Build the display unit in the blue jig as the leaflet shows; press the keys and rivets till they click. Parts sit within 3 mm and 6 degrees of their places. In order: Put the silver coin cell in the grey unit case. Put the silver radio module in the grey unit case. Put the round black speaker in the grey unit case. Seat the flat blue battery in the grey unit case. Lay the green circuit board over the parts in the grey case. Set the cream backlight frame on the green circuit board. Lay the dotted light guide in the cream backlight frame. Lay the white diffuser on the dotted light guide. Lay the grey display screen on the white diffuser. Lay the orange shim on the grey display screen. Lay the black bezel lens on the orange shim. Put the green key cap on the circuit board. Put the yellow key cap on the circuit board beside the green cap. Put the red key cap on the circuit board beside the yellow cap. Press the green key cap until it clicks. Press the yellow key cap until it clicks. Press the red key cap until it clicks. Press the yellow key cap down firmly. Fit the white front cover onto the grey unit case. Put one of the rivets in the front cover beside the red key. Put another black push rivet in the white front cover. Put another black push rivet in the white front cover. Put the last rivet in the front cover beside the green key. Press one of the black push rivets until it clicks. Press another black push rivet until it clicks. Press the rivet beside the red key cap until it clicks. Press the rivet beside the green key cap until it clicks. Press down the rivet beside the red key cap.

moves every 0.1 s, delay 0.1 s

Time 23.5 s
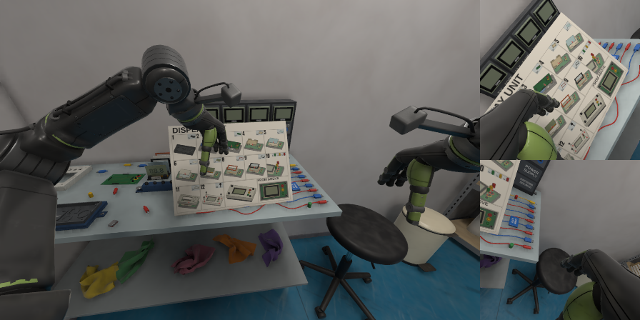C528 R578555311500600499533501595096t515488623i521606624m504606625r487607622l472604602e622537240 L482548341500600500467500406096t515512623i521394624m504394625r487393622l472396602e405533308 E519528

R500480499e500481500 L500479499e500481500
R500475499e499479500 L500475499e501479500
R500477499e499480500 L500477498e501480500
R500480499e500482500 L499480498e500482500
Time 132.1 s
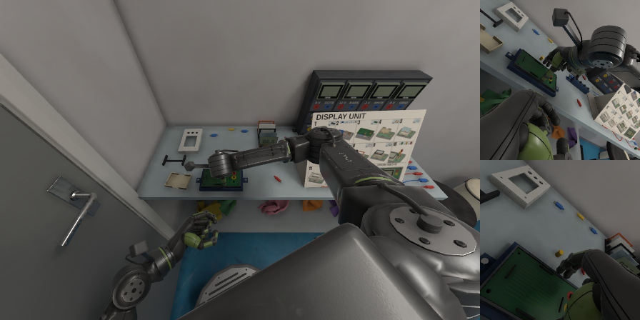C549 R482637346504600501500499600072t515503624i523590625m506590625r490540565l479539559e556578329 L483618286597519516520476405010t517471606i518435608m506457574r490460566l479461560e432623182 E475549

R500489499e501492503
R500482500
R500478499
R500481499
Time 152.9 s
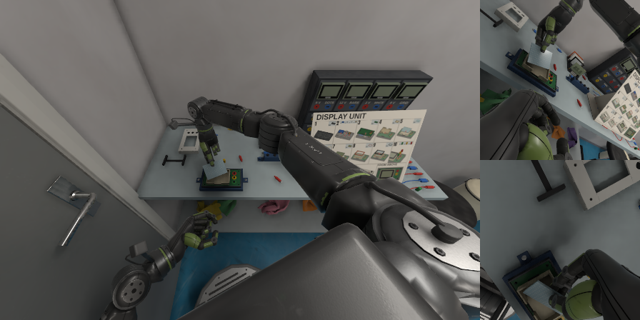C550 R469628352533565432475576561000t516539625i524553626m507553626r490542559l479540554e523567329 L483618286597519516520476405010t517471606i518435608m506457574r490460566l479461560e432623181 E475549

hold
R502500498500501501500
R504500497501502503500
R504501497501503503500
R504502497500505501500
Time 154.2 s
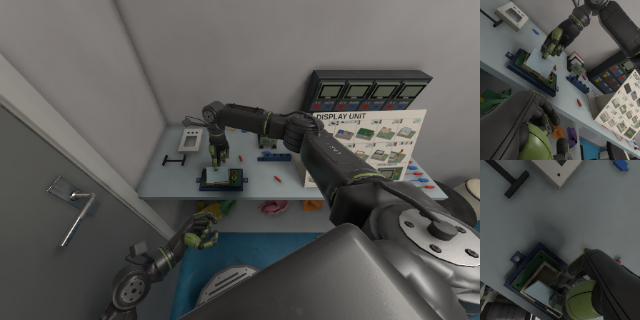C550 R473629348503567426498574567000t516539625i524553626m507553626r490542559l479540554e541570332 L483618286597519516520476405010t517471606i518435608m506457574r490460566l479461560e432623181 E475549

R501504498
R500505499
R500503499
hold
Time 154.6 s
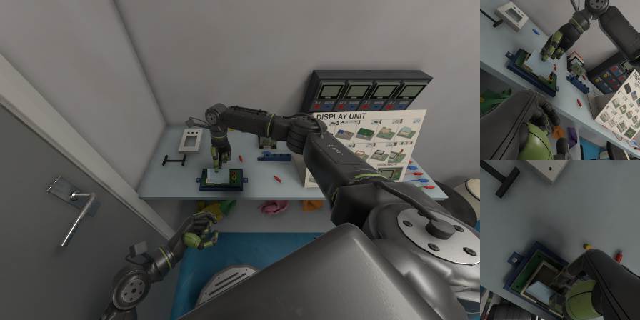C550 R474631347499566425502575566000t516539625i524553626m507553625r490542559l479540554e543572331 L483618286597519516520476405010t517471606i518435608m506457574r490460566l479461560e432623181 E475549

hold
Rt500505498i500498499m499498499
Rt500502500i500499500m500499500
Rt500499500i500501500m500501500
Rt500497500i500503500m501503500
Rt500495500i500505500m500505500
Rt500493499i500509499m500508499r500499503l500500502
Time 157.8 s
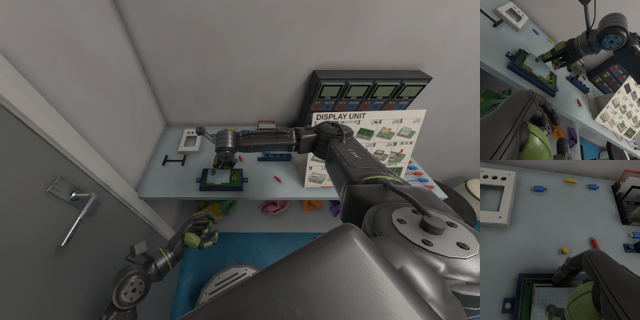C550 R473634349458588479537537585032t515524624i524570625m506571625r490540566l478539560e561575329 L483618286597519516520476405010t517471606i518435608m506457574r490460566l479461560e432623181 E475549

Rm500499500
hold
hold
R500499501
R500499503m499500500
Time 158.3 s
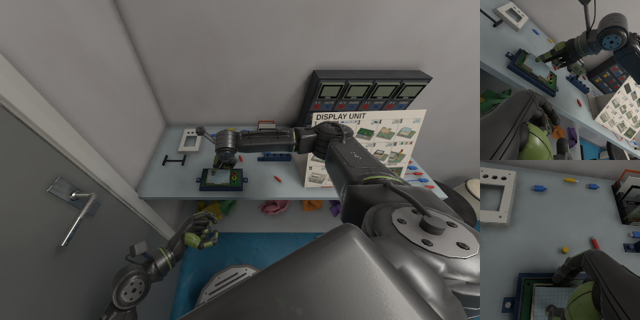C550 R473634349458588479537537585032t515524624i524570625m507570625r490540566l478539560e561575329 L483618286597519516520476405010t517471606i518435608m506457574r490460566l479461560e432623181 E475549

R500498505
R500498505
R500498500m501500500
R500498495m501500500
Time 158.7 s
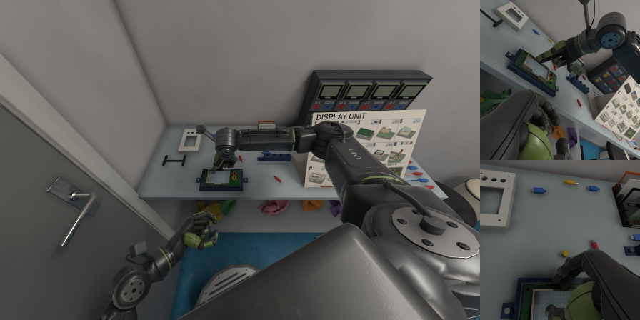C550 R473634350458588479537538585032t515524624i524570625m506570625r490540566l478539560e561574329 L483618286597519516520476405010t517471606i518435608m506457574r490460566l479461560e432623181 E475549

R500498495
R500499496
R500498500
R500495504
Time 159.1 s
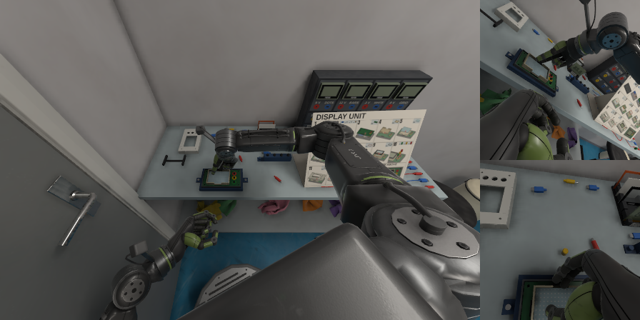C549 R473634349458588479537537585032t515524624i524570625m507570625r490540566l478539560e561575329 L483618286597519516520476405010t517471606i518435608m506457574r490460566l479461560e432623182 E475549

R500486505
R500479503
R500477502
R500479501
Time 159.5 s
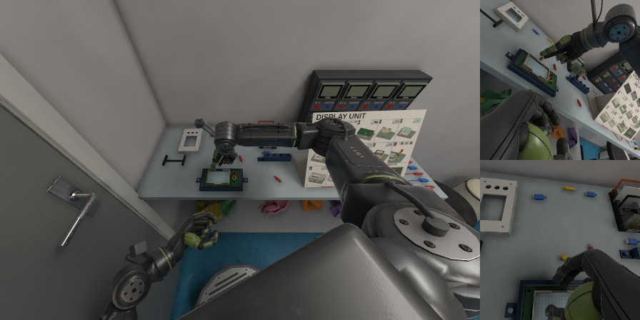C550 R473626351458588479537537585032t515524624i524570625m507570625r490540566l478539560e561571330 L483618286597519516520476405010t517471606i518435608m506457574r490460566l479461560e432623181 E475549

R500486500
R500495499
hold
hold
R507498508502499499500t500505500i500495500m500495500
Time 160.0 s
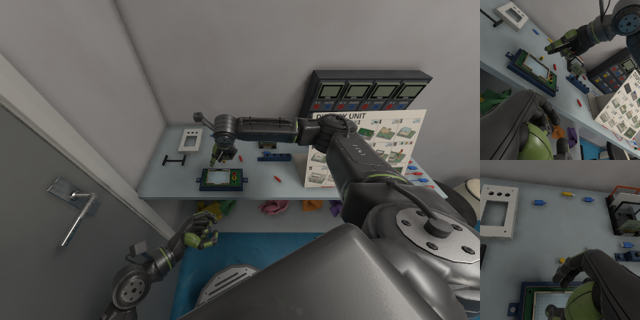C550 R473623352458588479537537585032t515524624i524570625m507570625r490540566l478539560e561570330 L483618286597519516520476405010t517471606i518435608m506457574r490460566l479461560e432623181 E475549

R516498517503497497500e510491500
R524497526504495495500t500505500i500495500m500495500
R529497532505493494500t500505500i500495500m500495500
R532497536506493494500t500502500i500498500m500499500
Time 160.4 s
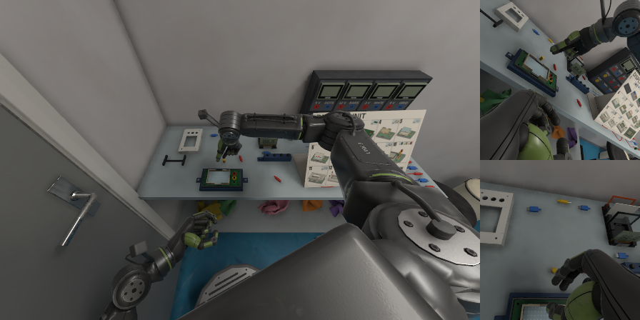C549 R479623359463591481534533588023t515528625i524566625m507566625r490540566l478539560e565567330 L483618286597519516520476405010t517471606i518435608m506457574r490460566l479461560e432623181 E475549

R533496537506493494500t500506499i500497499m500497499r500500498l501500498
R533496537506492493500t500502499r500499500l501500500
R533496537507492493500t500505498i500497499m500497499r500500498l500500498e513491497
R533496537507493493500t500501500i500501500m499500500r500500501l500500501e512491497
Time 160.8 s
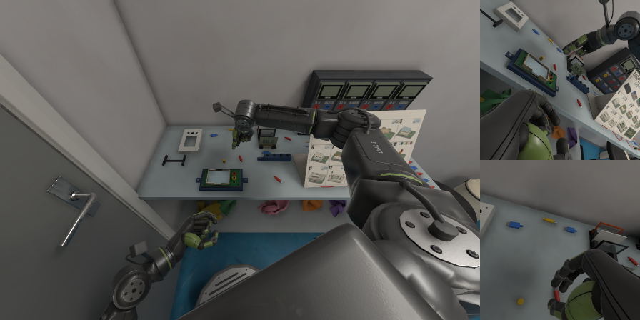C550 R496622378475596486525520595014t515533624i524562625m507562625r490540565l479539559e573563328 L483618286597519516520476405010t517471606i518435608m506457574r490460566l479461560e432623181 E475549

R533496537507493494500t500503500i500499500m500499500r500501498l500500499e510495497
R533497536506492494500t500502500r500500497l500500497e507496498
R533496536506492493500m500499500l501500497
R533496537507493493500t500497501i500500501m500500501r500500502l500500502
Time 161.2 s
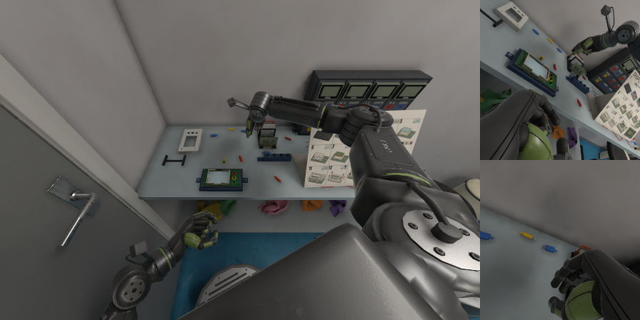C550 R511621396486599493515510598010t515536623i524561625m506561625r490540563l478539557e576561328 L483618286597519516520476405010t517471606i518435608m506457574r490460566l479461560e432623181 E475549

R532496537507493493500t500496501r500500502l501499502
R531497534507493493500r500500502l500500502
R529497532506493494500r500500502l500500501
R524497526505494495500
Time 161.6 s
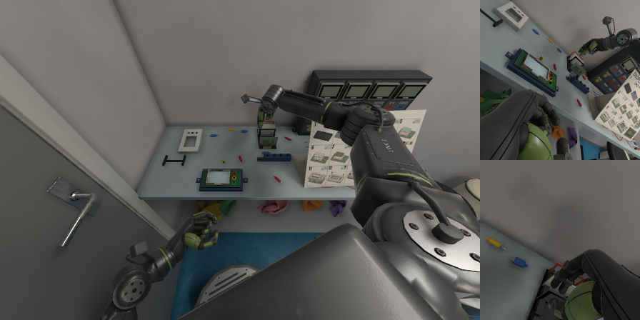C550 R525620412496600501504499600013t515533624i524561626m506561625r490540565l479539559e575562328 L483618286597519516520476405010t517471606i518435608m506457574r490460566l479461560e432623181 E475549

R516497518504496497500
R508497508
R502498502501500499500
R500498499
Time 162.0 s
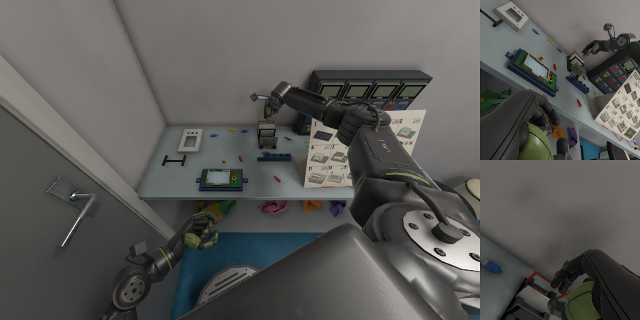C550 R531620419500600505499495600014t515533624i524561626m506561626r490540566l478539559e574562328 L483618286597519516520476405010t517471606i518435608m506457574r490460566l479461560e432623181 E475549

hold
R499500499
R499507500
R498514500
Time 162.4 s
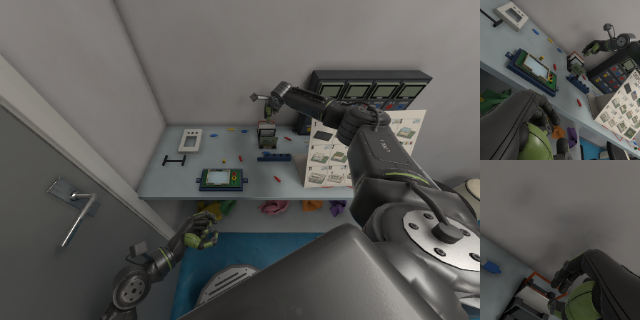C550 R532621420500600505499495600014t515533624i524561626m506561626r490540566l478539559e573563328 L483618286597519516520476405010t517471606i518435608m506457574r490460566l479461560e432623181 E475549

R497517500e494504501
R498516500
R499513500
R500512499
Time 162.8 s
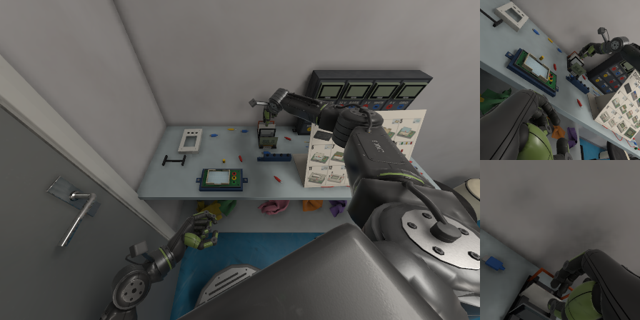C550 R531627420500600505499495600014t515533624i524561626m506561626r490540566l478539559e571564329 L483618286597519516520476405010t517471606i518435608m506457574r490460566l479461560e432623181 E475549

hold
R500501498m500501500
Rm500502500
Rt500505500i500494500m500496500
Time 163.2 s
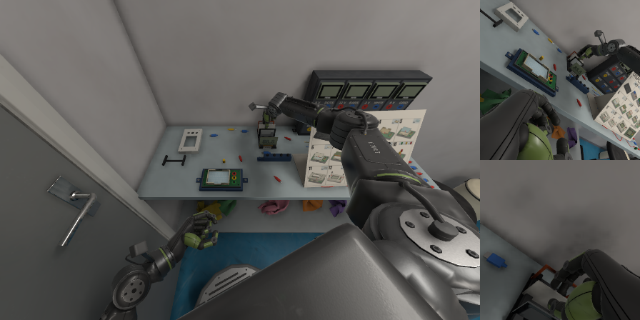C549 R531631420500600505499495600013t515533624i524561626m506559625r490540566l478539559e570566329 L483618286597519516520476405010t517471606i518435608m506457574r490460566l479461560e432623181 E475549

hold
Ri500494500
Rt500504500i500494499m500495500
Rt500504500i500495499
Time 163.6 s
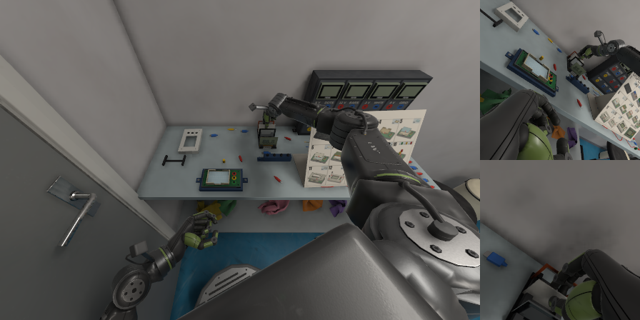C550 R531631420500600505499495600004t515537624i524556626m506556625r490540566l478539559e570566329 L483618286597519516520476405010t517471606i518435608m506457574r490460566l479461560e432623181 E475549

Rt500504500i500496500m500495500
Rt500502499i499499500m500500499
Rt500506498i499497499m500499499r500500497l501500498
R500497499
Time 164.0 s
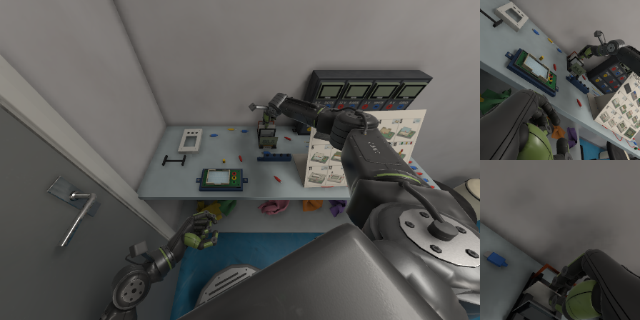C550 R531631420500600505499495600000t515538625i524552626m506553625r490540566l478539559e570566329 L483618286597519516520476405010t517471606i518435608m506457574r490460566l479461560e432623181 E475549

R499491499t500507498i499496499m500497499r500500497l501500497
R499484499r500500497
R500477499r500500497l500500498
R499472499t501506498i499496498l500501498
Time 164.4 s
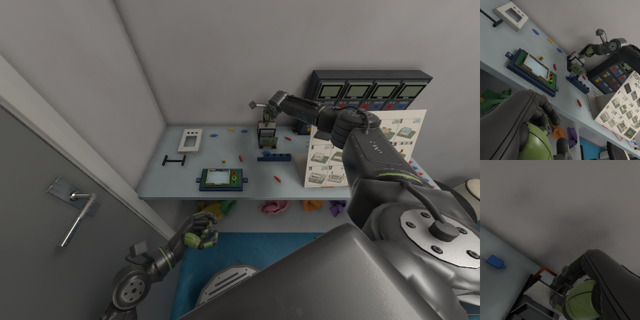C550 R531627420500600505499495600000t515539624i524552626m507553625r490540562l479539556e572563329 L483618286597519516520476405010t517471606i518435608m506457574r490460566l479461560e432623181 E475549

R499470498
R499468499m499497499r500501498l500501498
R500472499
R499477498
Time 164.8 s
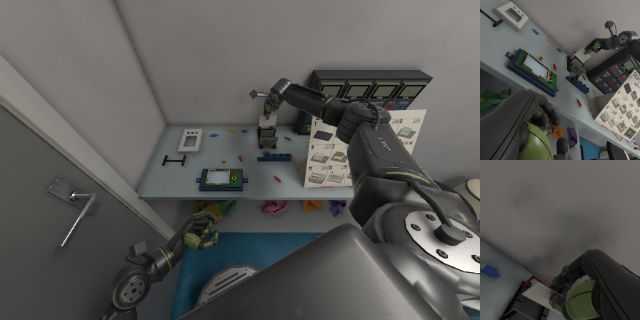C550 R531615420500600505499495600000t515539624i524552625m507553625r490540560l479540554e573560329 L483618286597519516520476405010t517471606i518435608m506457574r490460566l479461560e432623181 E475549

R499486498
hold
R500499499
hold
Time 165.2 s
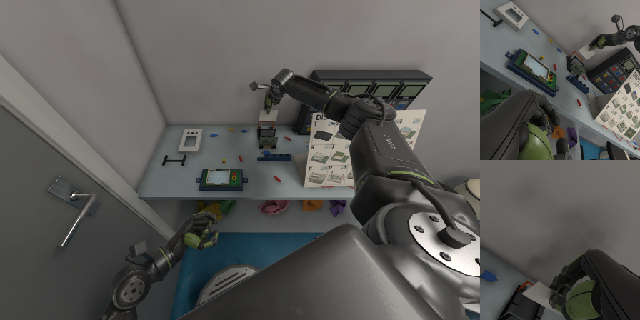C550 R531610420500600505499495600000t515539624i524552625m506553625r490541559l479540553e574558329 L483618286597519516520476405010t517471606i518435608m506457574r490460566l479461560e432623181 E475549

R498499498
R492498491498499499500
R485498483494497498500e497496501
R476498475491496498500e494493503
R469499469489495497500
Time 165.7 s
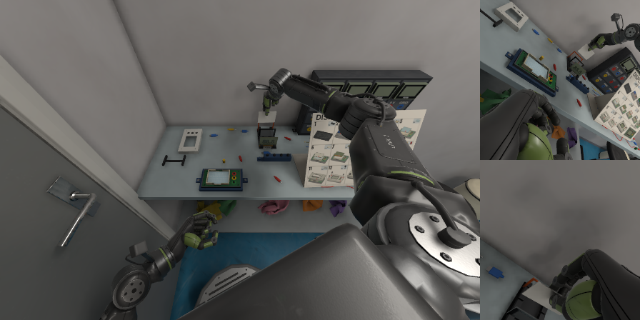C550 R528610417502600501497499600000t515539624i524552625m506553625r490541559l479540553e573557329 L483618286597519516520476405010t517471606i518435608m506457574r490460566l479461560e432623181 E475549

R465499465487494496500
R464498464486494496500
R464499464486494496500
R465500464487494496500
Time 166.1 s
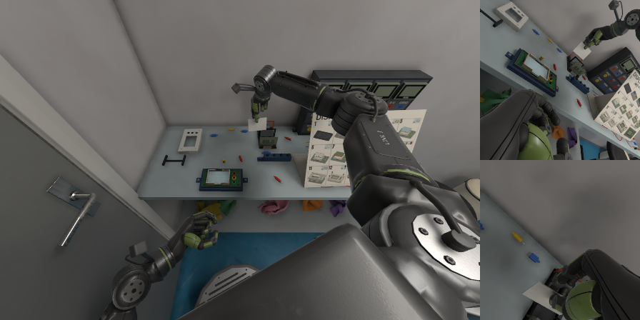C550 R514610402508598483490518598000t515539624i524552625m506553625r490541559l479540553e568555331 L483618286597519516520476405010t517471606i518435608m506457574r490460566l479461560e432623181 E475549

R465500463487493496500e476495506
R465499464486494496500
R465499464486494496500
R464500463486494496500
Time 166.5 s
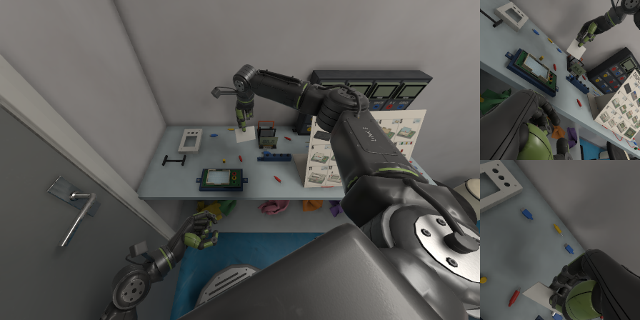C550 R497610383517591462482541589000t515539624i524552625m506553625r490541559l479540553e554554334 L483618286597519516520476405010t517471606i518435608m506457574r490460566l479461560e432623181 E475549

R465500464486494496500
R465500464487494497500
R465501463487494497500
R466503465487494496500
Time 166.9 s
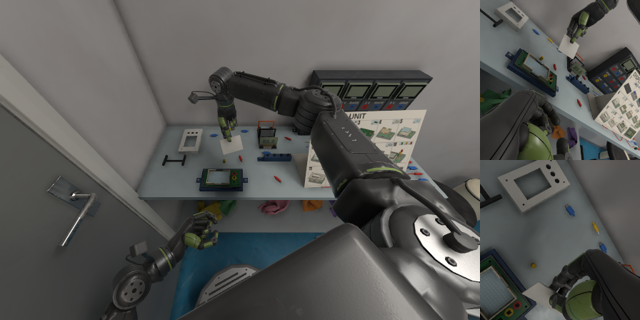C550 R482610366527580446476559577000t515539624i524552625m506553625r490541559l479540553e540556334 L483618286597519516520476405010t517471606i518435608m506457574r490460566l479461560e432623181 E475549

R471511470489495497500e466506495
R478521476493497498500e475509495
R487528484496498499500
R493530491
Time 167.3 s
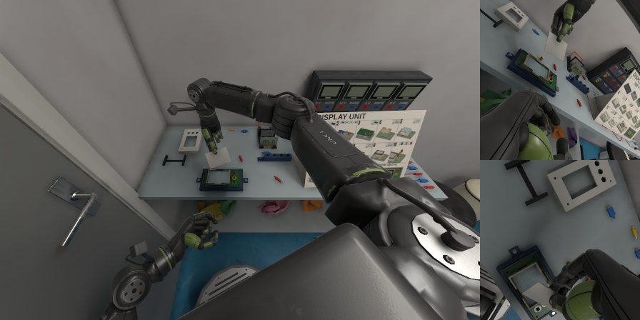C550 R471617354534570438475571566000t515539624i524552625m506553625r490541559l479540553e528560332 L483618286597519516520476405010t517471606i518435608m506457574r490460566l479461560e432623181 E475549

R497527495
R498521497
R499511498
R500503498
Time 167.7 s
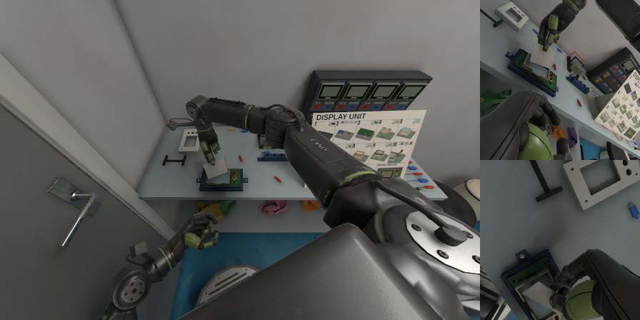C550 R469628352534570437474572565000t515539624i524552625m506553625r490541559l479540553e526565330 L483618286597519516520476405010t517471606i518435608m506457574r490460566l479461560e432623181 E475549

hold
hold
hold
hold
R502501500499501500500
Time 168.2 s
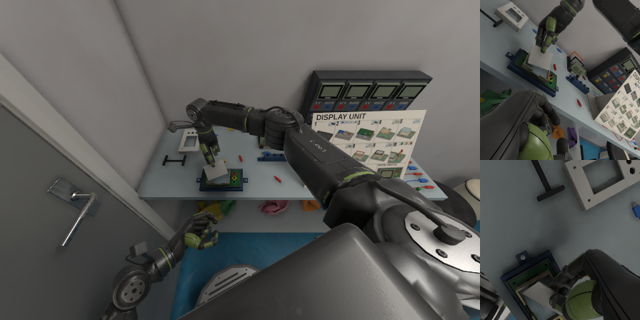C550 R469628352534570437474571565000t515539624i524552625m506553625r490541559l479540553e526565330 L483618286597519516520476405010t517471606i518435608m506457574r490460566l479461560e432623181 E475549

R503504500499503501500
R504504498499506501500
R505502497499508500500
R506500495500512500500
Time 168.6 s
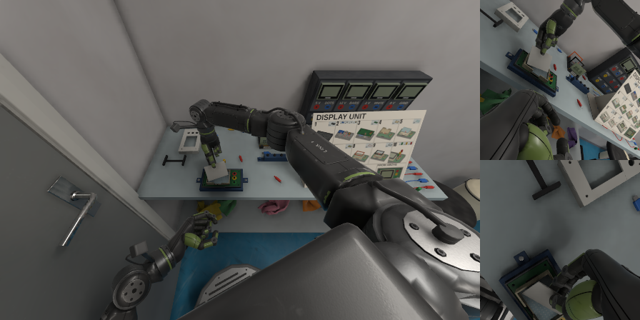C550 R470630351529569433479572566000t515539624i524552625m506553625r490541559l479540553e529567330 L483618286597519516520476405010t517471606i518435608m506457574r490460566l479461560e432623181 E475549

R508499493500516500500
R509498492500518500500
R509499493500518500500
R507499494500515500500e517499502
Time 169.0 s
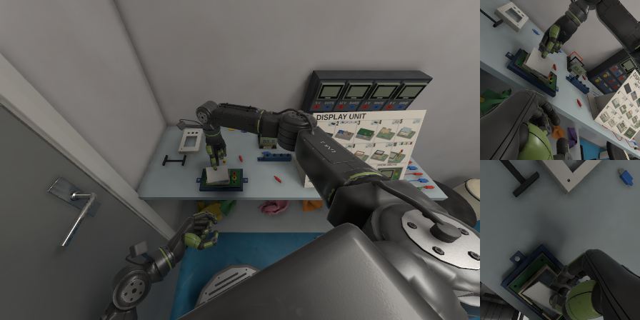C550 R473630348510569429497572569000t515539624i524552625m506553625r490541559l479540553e538568332 L483618286597519516520476405010t517471606i518435608m506457574r490460566l479461560e432623181 E475549

R505499495500511500500
R503501496500507500500
R502505497
hold
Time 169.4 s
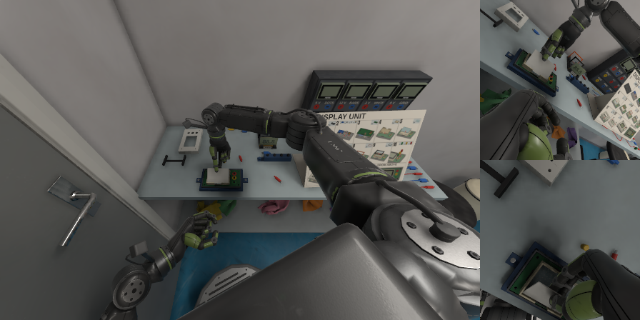C550 R474631347502569428505572569000t515539624i524552625m506553625r490541559l479540553e542568332 L483618286597519516520476405010t517471606i518435608m506457574r490460566l479461560e432623181 E475549

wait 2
Rt500505499i500498500r500501500
Rt500502500i500499500m500499500r500501500
Rt500499500i500501500m500501500r500499500
Rt500497500i500503500m500503500r500499500
Rt500495500i500505500m500505500
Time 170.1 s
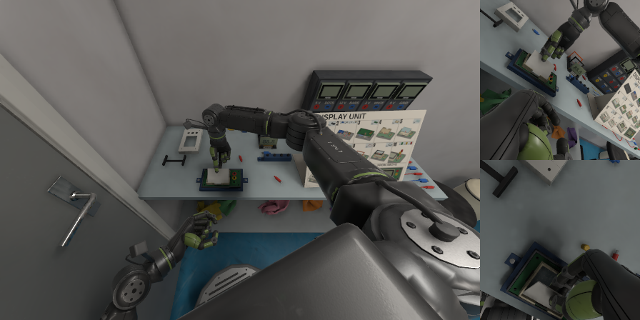C550 R474631347502569428505572569001t515537625i524553626m506554625r490541559l479540553e542569332 L483618286597519516520476405010t517471606i518435608m506457574r490460566l479461560e432623181 E475549

Rt500493500i500509500m500508500r500500502l500500502
R500499500t500496500i500507500m500506500r500500504
hold
Rr500501503l500500502
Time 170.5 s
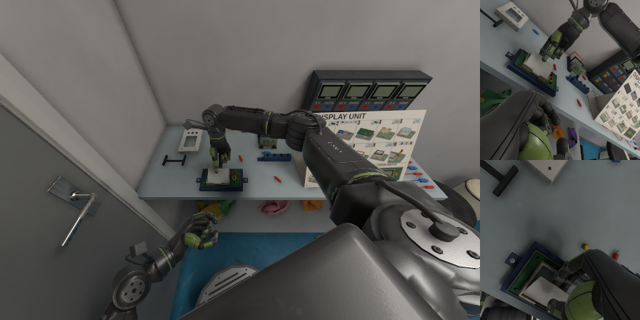C550 R474631347502569428505572569014t515532625i524561626m506561625r490540562l478540555e542569332 L483618286597519516520476405010t517471606i518435608m506457574r490460566l479461560e432623181 E475549

Rr500500502
R500498499501501501500t500497500i500503500m500503500r500500502l500500502
R501498498505506502500l500500502
R502498496509511504500t500496500i500503500m500503500r500500502
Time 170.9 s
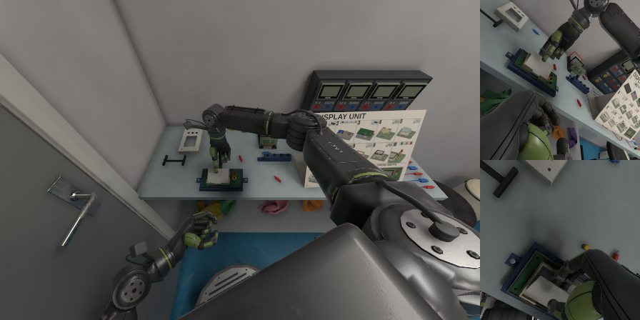C550 R474631347499572430507570571018t515530625i524563626m506564625r490541565l478540558e544569332 L483618286597519516520476405010t517471606i518435608m506457574r490460566l479461560e432623181 E475549

R503498497511512505500t500498500
R502499498511512505500t500498500i500502500m500502500l501499501
R501501499510512504500l501499501
R501502499509511504500t500497500i500503500m500503500
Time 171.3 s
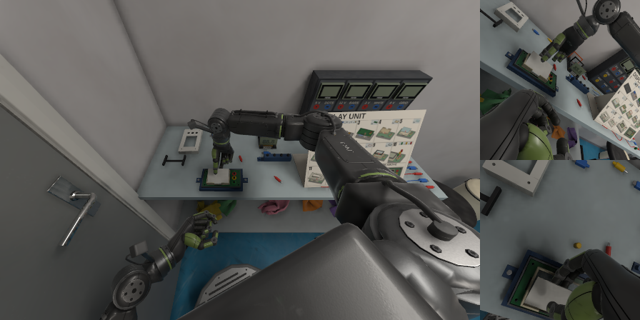C550 R474632347483580443515559579023t515528625i524565626m506566625r490541566l479540559e551569332 L483618286597519516520476405010t517471606i518435608m506457574r490460566l479461560e432623181 E475549

R501502499509511504500t500498500
R501501499509510504500t500497500i500503500m500503500
R501501499509510504500
R501502499508510504500t500497500i500502500m500502500
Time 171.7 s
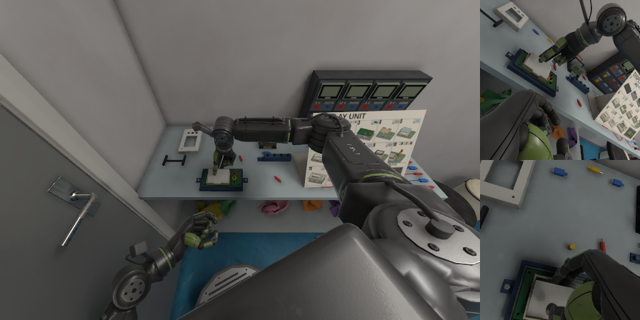C550 R474633348470586458524549584028t515525625i524568626m506569626r490541566l479539559e557570331 L483618286597519516520476405010t517471606i518435608m506457574r490460566l479461560e432623181 E475549

R501502499508509503500e506501499
R501502499508508503500i500503500
R501501498507508503500m500503500
R501501498506508502500
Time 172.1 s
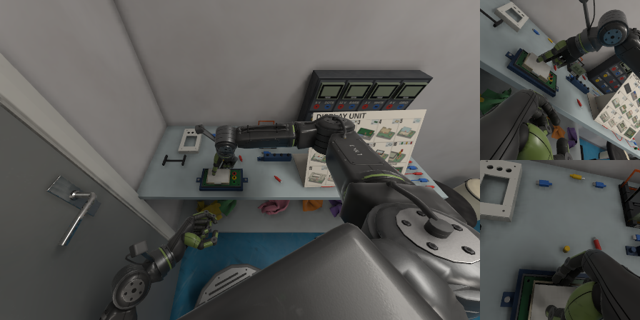C549 R473634348460588474533540585031t515523625i524570626m506569625r490541566l479539559e560571330 L483618286597519516520476405010t517471606i518435608m506457574r490460566l479461560e432623182 E475549

Ri500499500m500503501
R500500499501501501500i500499500
Rm500504501
hold
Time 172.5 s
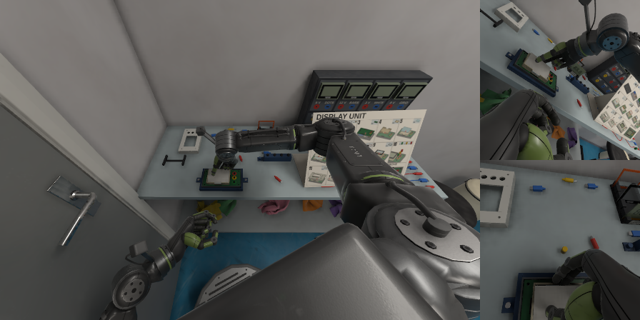C549 R473634348457588480537537585032t515523625i524570625m506571626r490541566l479539559e561572330 L483618286597519516520476405010t517471606i518435608m506457574r490460566l479461560e432623182 E475549

hold
R501499501
R501499504
R501498505m500499500
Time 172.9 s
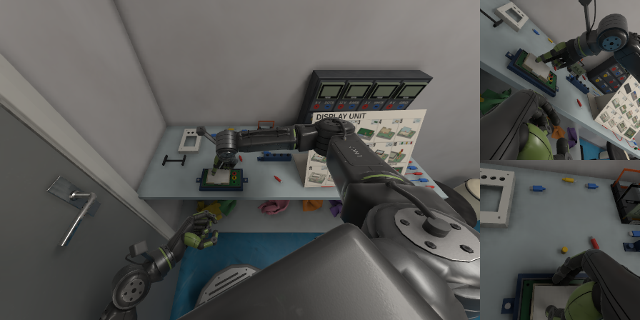C549 R473634349457588480537537585033t515523625i524570625m506572625r490541566l479539559e561572330 L483618286597519516520476405010t517471606i518435608m506457574r490460566l479461560e432623182 E475549

R500497504
R500498500m500498500
R499498496
R500499494
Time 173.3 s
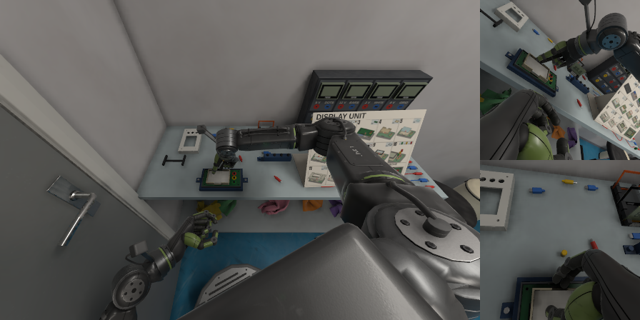C550 R473634350457588480537537585033t515523625i524570625m506571625r490541566l479539559e561572330 L483618286597519516520476405010t517471606i518435608m506457574r490460566l479461560e432623181 E475549

R500499496
R500498500
R500494504
R500486504
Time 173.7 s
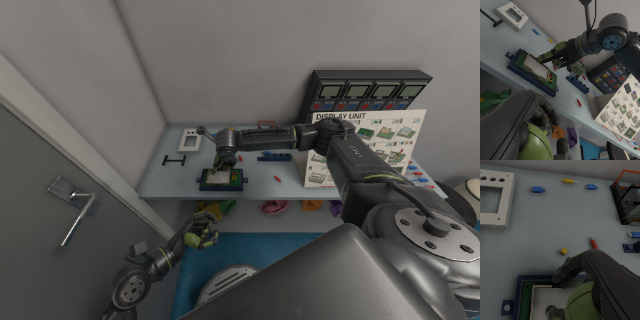C549 R473633349457588480537537585032t515523625i524570625m506571625r490541566l479539559e561572330 L483618286597519516520476405010t517471606i518435608m506457574r490460566l479461560e432623182 E475549

R500479503
R500477502
R500479501e500487503
R500487500
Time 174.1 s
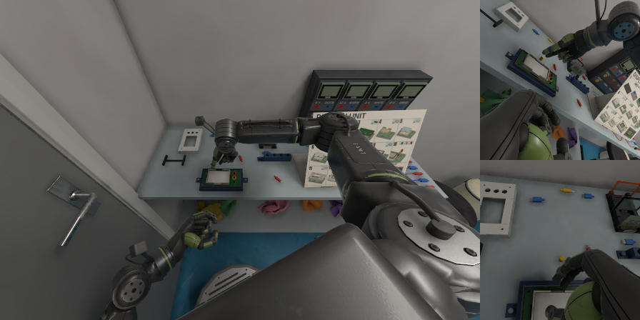C550 R473624351457588480537537585032t515523625i524570625m506571625r490541566l479539559e561567331 L483618286597519516520476405010t517471606i518435608m506457574r490460566l479461560e432623182 E475549

hold
R500498499
hold
hold
